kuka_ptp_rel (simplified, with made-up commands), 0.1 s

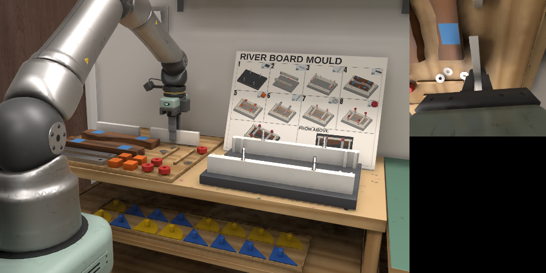R joints -10 50 -9 72 8 58 88, 678 52 37, 0 0 -100, 100 4 0, 14. Torso joints 472. Base. Camera -430 -472 375, 90 35 -27, 36 -93 2

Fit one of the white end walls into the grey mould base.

PTP_REL {A1 1.08, A2 -1.80, A3 0.29, A4 0.38, A5 -0.55, A6 1.40, A7 -2.65}
GRIP(0.0)
